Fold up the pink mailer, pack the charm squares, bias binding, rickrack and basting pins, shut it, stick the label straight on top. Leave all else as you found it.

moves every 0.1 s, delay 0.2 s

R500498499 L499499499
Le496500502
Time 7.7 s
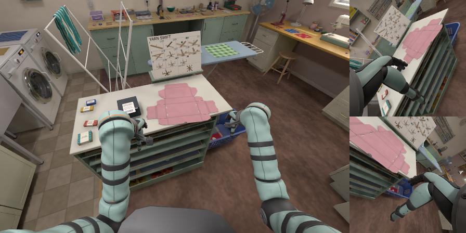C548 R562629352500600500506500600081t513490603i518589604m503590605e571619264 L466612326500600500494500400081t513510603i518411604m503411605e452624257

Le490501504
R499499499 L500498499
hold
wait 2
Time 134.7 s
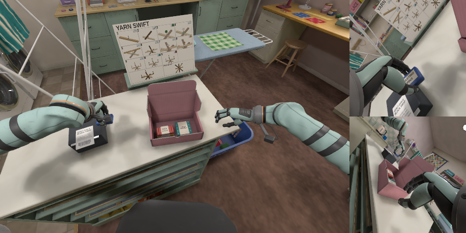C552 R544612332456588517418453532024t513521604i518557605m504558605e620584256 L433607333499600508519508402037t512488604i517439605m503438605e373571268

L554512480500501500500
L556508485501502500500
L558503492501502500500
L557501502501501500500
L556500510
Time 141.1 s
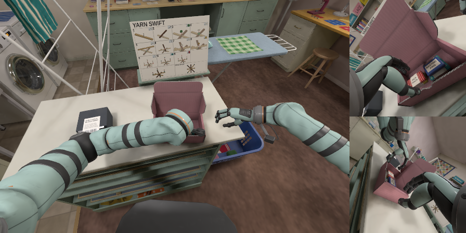C552 R544612332456588517418453532024t513521604i518557605m504558605e619584257 L496613328498599511515511402052t512493604i518429606m503429605e429596297

B501487520
hold
hold
hold
hold
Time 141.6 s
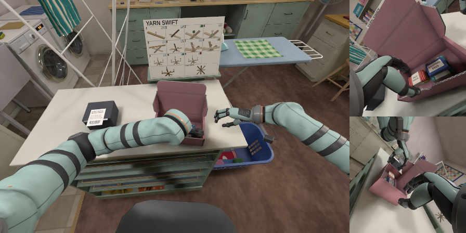C552 R542613332456588517418453532024t513521604i518557605m504558605e618584256 L495613328498599511516511402052t512493604i518429606m503429605e427596296

hold
hold
hold
hold
hold
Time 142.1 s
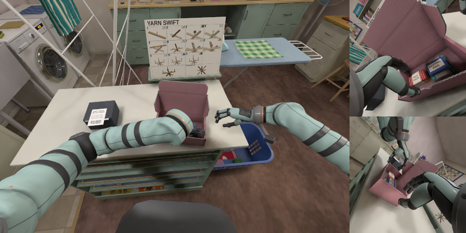C552 R543613332456588517418453532024t513521604i518557605m504558605e619584256 L496614328498599511515511402052t512493604i518429606m503429605e429596296

R499499499t500498500i500502500m500501500 L495499499500502500500t500499500
R500501501500499500500t500492500i500508500m500507500 L477501500499513500500t500493500i500505500m500506500
R500504502500497501500t500487500i500513500m500512500 L457501502499524500500t500489500i500511500m500511500
R498505503501496501500t500486500i500513500m500513500 L447498503499523497500t500495500i500502500m500501500
R498504503501496501500i500509500 L448494504498516494500t500499500i500501500m500501500
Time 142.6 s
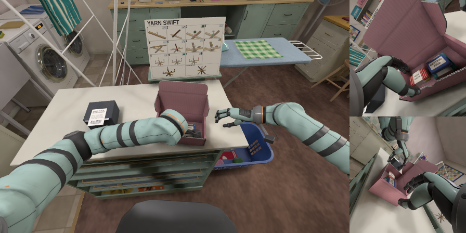C552 R544613332456588517418453532026t513520604i518558605m504559605e619584257 L494614328499599510512510401052t512493604i518429606m503429605e421593297

R499504503500497501500 L459490509496516487500t500497500i500504500m500503500e437468468
R501505503500497501500 L472486515493520479500e446466466
R501506503501497501500 L481483520492523475500t500499500i500502500m500502500e461470472
R501506503501497501500 L486481525492523475500t501493499i500505499m501502500e479478486
R501505504500496501500 L493478534495519479500t500498500i500501500e499490504
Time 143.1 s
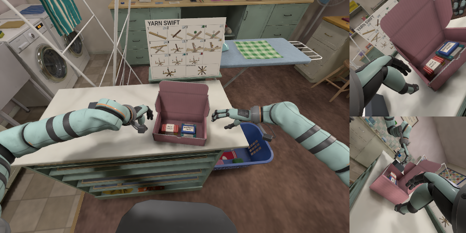C552 R544617334453587514417451526055t513506604i518573605m504573605e616588259 L470611333521598501471507405034t512484605i518438606m503437605e385576283

R500505504500496501500 L501476542498514483500t500496499i500504499e515502518
R501505504500497500500 L506477543498513486500t500501500i500499500m500501500e525509526
R500505503500497500500 L508478539499512489500
R495503502501498501500 L511486522500507493500
R488502500 L512494504
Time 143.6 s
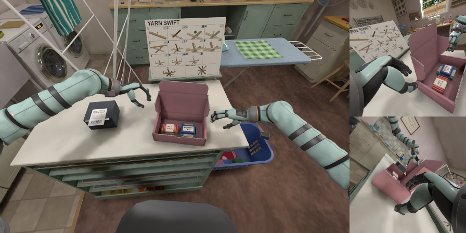C552 R544620336450586512416449520055t513505604i518573605m504573605e613591262 L468600351551584479444514418027t513480604i517441605m504439605e385572286

R485501499500500501500 L511498496501500500500
R486501500 L510498495
R491504500 L509499497
R497506500 L508499498
R500506500 L507499498
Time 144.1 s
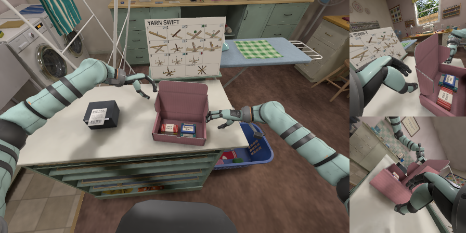C552 R538622337449585511417447518055t513505604i518573605m504573605e609593264 L474596356554581476440518422029t513481604i518440605m504440605e392573291

R501506499 L506499497
R501508498m499498501 L506499497
R501510498 L506499497
R500509499500500499500i500497500m499494501 L507499496
Ri500495501m500492502 L506500494
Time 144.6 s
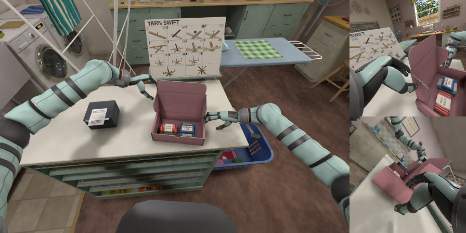C552 R538625338448584512418446518059t513505604i518576605m504578604e607595265 L478596356554581476440518422029t513481604i518440605m504440605e393574293

Ri500493501m500490502 L504501492502500500500
R499507500m500489502 L502502490504500499500
Ri500492500m500487501 L500502488506500499500
Ri500491500m499486501 L499502488507500499500t500501501
Ri500491500m499485501 L499504488506501499500
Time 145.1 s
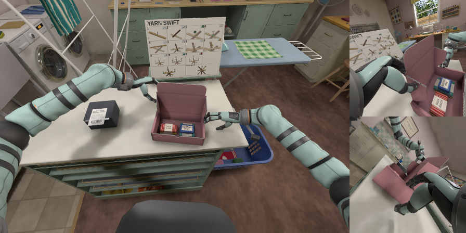C552 R538625338446583513419444517061t513505604i518577605m504580605e607596264 L481597352554581479440520423029t512482604i518440605m504440605e392575292

Ri500491500m499485500 L499505488506501499500
Ri500491500m500484500 L499506488507500499500
Ri500491500m500483500 L499507488507500499500
Ri500491500m500482499 L498508489508500499500t501499499
Ri500491500 L498509489508500499500i501503500
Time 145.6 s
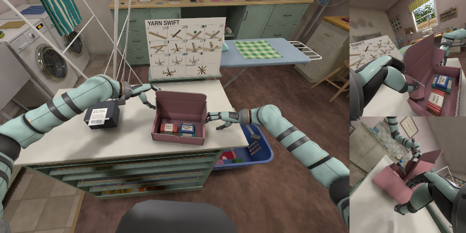C552 R538625338446583513419444517059t513505604i518575605m503578605e607596264 L480599346556582490440532426031t512483605i518438605m504440605e388578286

Ri500490500m500481499 L498511489509500499500
R500509499 L497512490508500499500i500505500
Rm500480498 L498509494505501500500
L500504498t500498500i499505499m500501500
R500509499498500496500m500480498 Lt500494499i499507498m500502499
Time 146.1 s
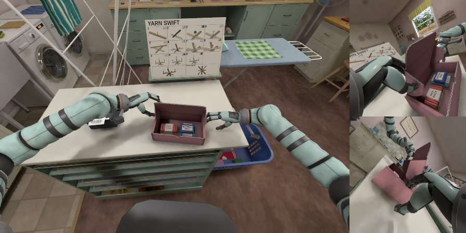C552 R538625339445583513419444517057t513505604i518573605m504576605e607596265 L479604341558581503441544432031t513482604i519436606m504440605e384584278

Rm500479498 Lt500492498i499508498m500503499
Lt500493499
Li500509499
Rm500478497 Lt501499500i500507499
Lt500501501i500506500
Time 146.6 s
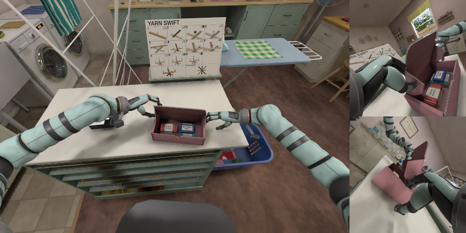C552 R538625339446583513419444518057t513505604i518573605m503576605e607596265 L479605340558581504441546434025t513476603i518436605m504441605e384585277

R501510499m500478497 Lt500503500i500505499m500501500
R501510499499500497500i500492501m500477497 L499502500497499501500t500501500i500504500m500501500
R500511500500500502500 L498503498486499504500t500499500i500501500m500501500
R499512500500499506500m500477496 L497505496475499507500t500499500i499500500m500500499
R498513501500499507500i501494500 L497505497470498508500t500501500i500499500m500499500
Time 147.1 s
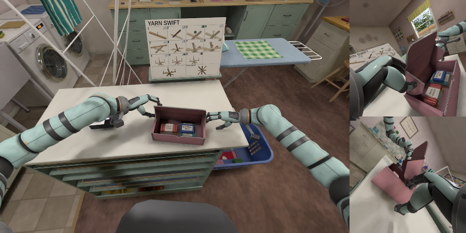C552 R538625339445583513419444517056t513505604i518572605m503575605e607596265 L479605340558581503441545433027t513477604i518435605m504440605e384585277

R498512501501500506500 L497504498470498509500t500502500i500498500m500499500
R498511500500500502500m500478495 L499503500473499510500t500503500i500497500m500499500
Ri500496500m500479495 L500502502475499510500t500509501i500493500m500496500
R499509500 L501502503476499511500t500515501i500489500m499489500
Ri501497500 L502503504477499511500t500520501i500485500m499481500
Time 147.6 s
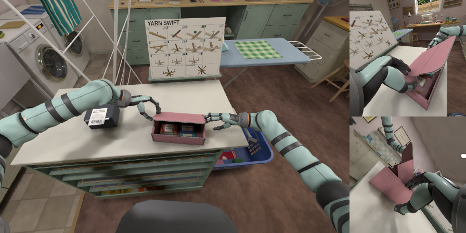C552 R537626339432572515429431514054t513505604i518570606m504573606e602602263 L477608337546580463440497420031t513478604i518434605m504436605e387573288

Ri501498500 L505504504481499511500t500521500i500483499m499475499
L508504504487499511500t500519498m499474497
Ri500499500 L512504505496498511500m499477496
L516504505504498511500m498483497
Ri500499500 L519504505507497511500i500499500
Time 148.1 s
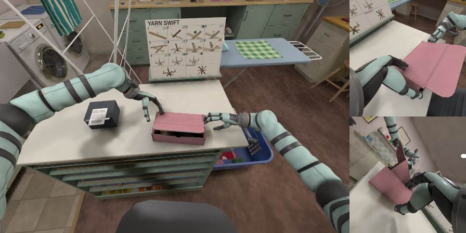C552 R537626339433572514429431514054t513505604i518571605m504573606e602602263 L478609338533569435447456427079t512504605i518413605m504413604e398566300

Ri500499500 L520505504508497512500m498497501
Ri500501500m500480495 L521505504509498511500t503500501m500509504
Rm500482496 L522505505510498510500t508497502m501513504
Ri500503500 L522506506511497510500t512494504m501512503
Rm501486499 L523506505511497510500t517487507i499498499m501508501
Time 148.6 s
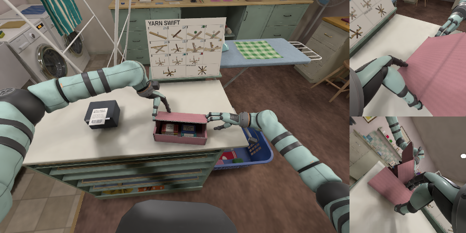C552 R538625339433572515429431514052t513505604i518569605m503570604e603602263 L486611341521580443459455421081t504514601i518412605m502396602e407561306

L524507505511497509500t521482510m500506500
Ri500501500m503490500 L524509504511497508500t529478513i500499500m500505501
R500501502500500500500t500503500i500499500m503492501 L498499500496500498500t535476513
R499502502499499500500i500499500m503495502 Lt540473515
R495503501m502499503 Lt534471510
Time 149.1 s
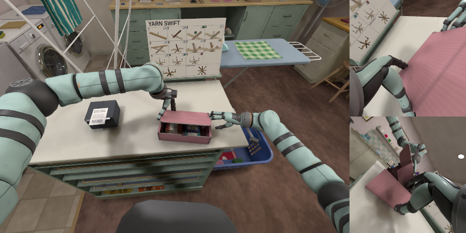C551 R540624340432572517430430515049t513505604i518572605m500561601e603602263 L493614345506592462468466412081t488522592i517413605m504410605e416557311

Rm502503503 Lt527471507
R495505498m503505503 Lt526470507
Rm503508503 Lt524470506
Ri500502500m503510503 Lt524471505m499504500
Rm504513503 Lm498504500
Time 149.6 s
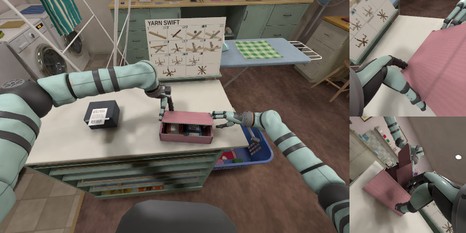C552 R540623340431570518432429515043t513508604i518569605m502558604e603602262 L489612344510589455464461415081t511517600i518411604m504410605e412557309

Ri500502500m505515503
Rm505517503
Rm505518503 Lt523471505m499503501
Ri500499500m505519503 L506501499t523470505
Rm504519501 L500500498t521470504
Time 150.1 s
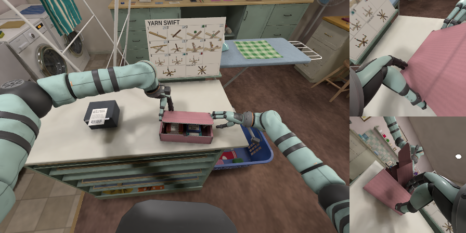C552 R540624340431570518431429516046t513508604i518571605m504561604e603602262 L489612344510589455464461415081t512517601i518411604m503411605e411557308

Rm503509499 L492497496499498500500t507484500
Rt501504501i500499500m498507498 L491495494495499496500t504490500
Rt501509500i500496500m496498499 L491493495490500492500t501498500m500502501
Rm495496499 L491492496484500489500t495504500
Rm497495500 L493490497481499487500t487514500m501498500
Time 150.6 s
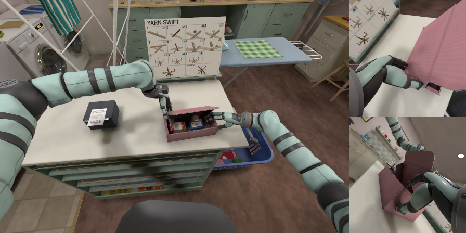C552 R539625339432571516430430515056t512507604i518571605m509580606e602602261 L488612342511588454465460415068t533492606i518411604m503412605e408557306

Rt500502500i499500500m498495500 L495489495482499488500t483517498
Rm499495500 L498489492485500492500t486515497m501498499
Ri500499500 L501490489490500499500t491509497
Rt500498500i500501500 L502491488494500503500
Rt500496500i500502500 L502494491t497502499
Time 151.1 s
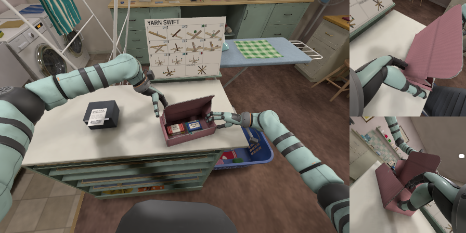C552 R538625339432572516430430515044t513515604i517567605m503575605e602602261 L485606339528564429456443431081t518506605i518411604m503411606e406560305

Rt500493500i500503500m500498500
Ri500503500
hold
hold
hold
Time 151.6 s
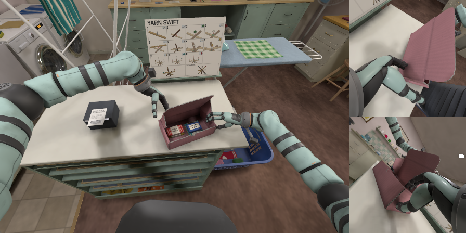C552 R538625339432572516430430515048t512510604i517569605m503572605e602602261 L485603336527561426457438434081t513510603i518411604m504410605e406558305

L500499499
hold
L500500499
hold
L500499499
hold
hold
hold
Li500499500
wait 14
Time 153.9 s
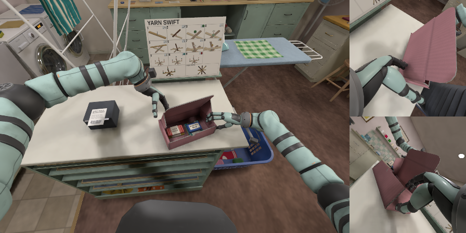C552 R538625339432572516430430515051t512508604i517571605m503571605e602602261 L486604336527561426457438434081t512510603i518411604m504411605e406558305

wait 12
L491498501502498500500t500489502i500505501m500506500
L482499502505493499500t500484502i500511501m500511500
L477507496511485497500t500491501i500512500m500512500
L476515490517478495500t500495500i500508499m500511500
L477519486520474495500t500496500i500501499m500505500
L480522483521473495500t500499500i500501500m499500500e463515460
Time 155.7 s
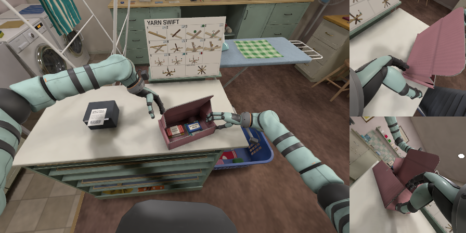C552 R538625339432572516430430515051t512508604i517571605m503571605e602602261 L480606336536567435465445424064t512498605i518422606m504420605e397558300

L492526481523476496500t500494500i500504500m500501500
L503529482524479498500t500499500i500503500m500502500
L511529486521482499500t500495500i500503500
L514526490517485500500t500501500i500499500
L510516494511490500500i500499500
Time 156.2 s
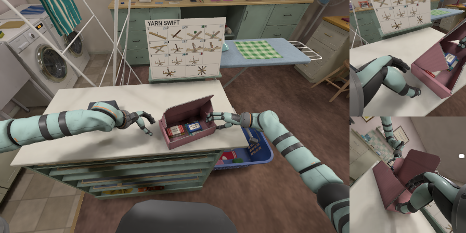C552 R539625339432572516430430515051t512508604i517571605m503571605e602602262 L474620330560579489503484401055t512494605i518427605m503425605e381572281

Li500499500
hold
hold
hold
hold
R499498497504500501500 L502499500
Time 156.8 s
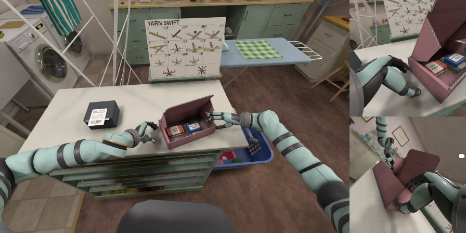C552 R539625339432572516430430515051t512508604i517571605m503571605e602602262 L478627328561578511518500402055t512494605i518427605m503427605e385589274

R499497496507500502500 L504499501
R498496496507500503500 L504498501
R498497496507501503500 L504498502500501500500
R497498494505504502500 L500499506500505500500
R496498491501508501500 L496499510500508500500
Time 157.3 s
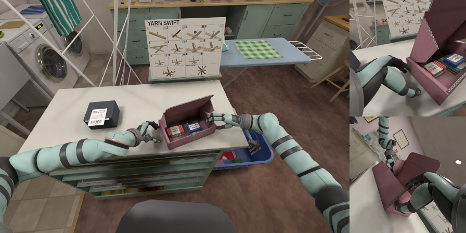C552 R538624338430568522432427509051t512508604i517571605m503571605e601604260 L479627329561579511518500402055t512495605i518427605m503427605e386590275

R494498489500510500500 L494498512500510500500
R494499490500510500500t501501501 L494498513500511500500
R494499490500510500500 L494498513500510500500
R494499490500511500500t501502501 L495498513500510500500
R493499490500511501500 L496498512500510500500i501501500
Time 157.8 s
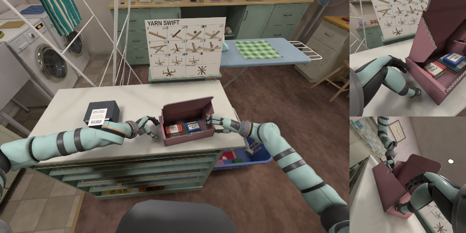C552 R536624334434567535435426518052t512507604i517571605m503571605e602608250 L477628335562579501501500400055t512495605i517427605m503427605e384582279

R493499490500510501500e502504483 L496498512500510500500
R493499490500510500500t502501500 L496499512500511500500e503474517
R493499491501509500500 L497498512500510500500e506474518
R495498495501505500500 L498498507e505483511
R498499498500502500500 L499498502e502494504
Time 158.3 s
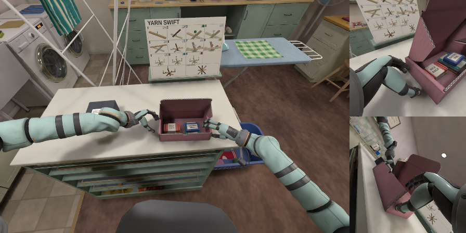C552 R533624330442567546439426530051t512508605i517571605m503571605e603610239 L475627341561579489483500401055t512495605i518427605m503427605e384570286

Rt501501499 Li500499500
hold
R500498499
R504496498499499500500t500498500i500502500m500502500 L498496499501501500500t500496500i500505500m500504500
R514492497497498498500t499497500 L492490499503503500500t500491500i500511500m500510500
R522490498493497496500 L489481500507505501500t500489500i500512500m500512500
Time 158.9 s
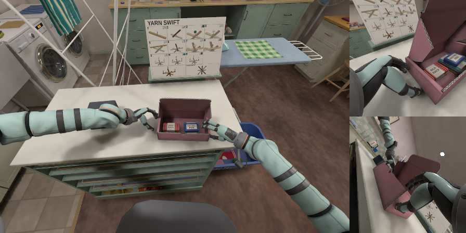C552 R532624329444567549441426532050t514509604i517571605m503571605e603610237 L474627343560579487479500402055t512495605i518427605m503427605e385566288

R527491501488493493500 L493471500511509501500t500499500i500501500m500501500
R527492508486489490500 L498464501515512500500t501494499i499504499m500501499
R522495520489483490500 L500460502517514500500t500498500i500502500m500503500
R514498530493478492500 L500460502517514500500t500496500
R508498536496475494500 L500459502517514500500t500498500i500501500m500501500
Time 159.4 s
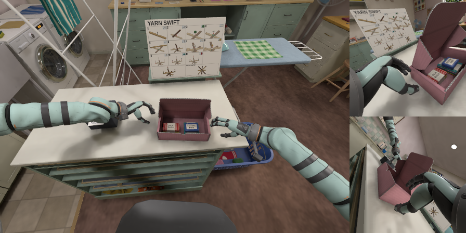C552 R543621330447579532430439536054t513506604i517573605m503573605e615597245 L471616344558581492466515407039t513487605i518436605m503435605e382556287

R502499532499478496500 L502465500514512500500t501490498i500506499m500502499
R494499516500488498500 L507481499507507500500t500499500i500501500m500501500
R488501503 L512494497t500495499i500503500m500503500
R485501498500500500500 L514498496t499503501i500497501m500500501
R487502498 L513499497
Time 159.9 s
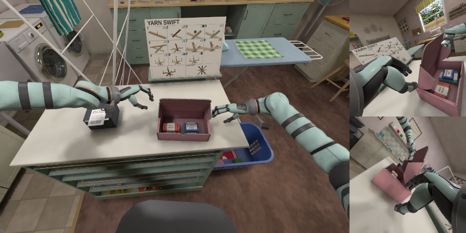C552 R547621344448585507416447511054t513506604i517573605m503573605e606590271 L471598345557582501448537423027t513479604i518442605m504439605e382540287

R493505499 L510499499i500498500
R499507500 L507499499
R501507499 L506500498t500501500
R501506498 L507499498501500500500
R501508498500500500500 L507499498
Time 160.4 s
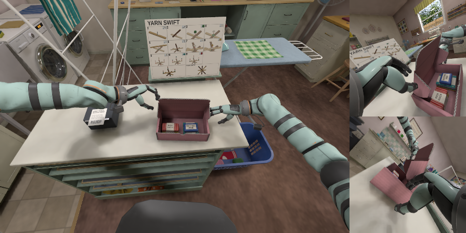C552 R541624344448585506416447511055t513506604i517573605m503573605e603592272 L478598345557582501447537424029t513481605i518440605m504439605e384544289

R501509499 L507501498
R500508499i501498500m501494500 L507504497
Ri501496501m501492501 L507506496501500500500
Ri501495501m501490501 L505509495503500500500
Ri501494501m500488501 L502511494505500500500
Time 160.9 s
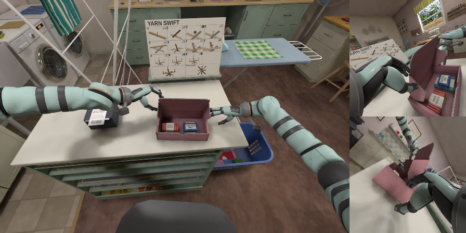C552 R542625345446584507417445510060t513506604i517577605m503580605e602594273 L482599344557582501447538424030t512482605i518440605m504439605e384550291

Ri500493500m500487500 L499513493507500499500
Ri500493500m500486500 L498512494507500499500
Ri500492500m500485500
Rm500485500 L500503498
Rm500484500 Li499504500
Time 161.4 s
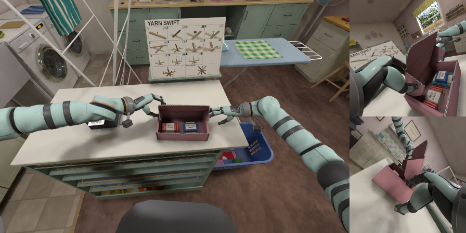C552 R542625345445583507417445510059t513505604i518576605m503578605e602594273 L483605341557581509447546428032t512482605i518436605m504439605e383564287

Ri500492501m500483500 Li499505500
hold
Rm501482499 Li500504500
Ri501492500m501482499 L501499501
Rm501481498 L501499502t501499500
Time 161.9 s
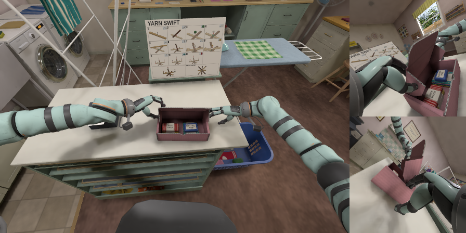C552 R542625345445583507418444510058t513505604i518574605m503577605e602594273 L483606341558581510447546429031t512483605i517438606m504439605e383565286

hold
Rm500481498
Rm500481498 Li500502499
Rm500480497 Li500500499m500499500
R500510498500499500500 L500500497490499502500t500506500i500494500m500493500
R499511499500499505500i500493499m500479497 L499502495477498504500t500513500i500486500m500488500
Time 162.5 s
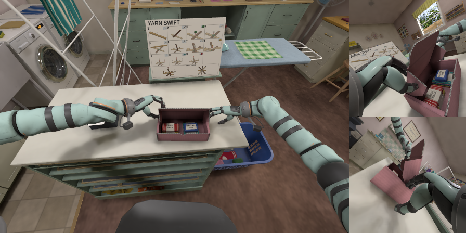C552 R542625345445583507418444510056t513505604i518573606m504576605e603594273 L483606342558581510447546428030t513483605i518441605m504439605e383565287

R499511499500499506500 L499502495476498504500t500514500i500483500m500488500
R499510499500499503500i500495500e489509500 L498500497482498503500t500509500i500486499
R499509499500499502500e489509501 L500500496485499503500i500491499
R499509499499499502500i500496500e490508501 L503502495486500502500i500500499
R499509499499499501500i500497500 L501503498485499503500i500504501
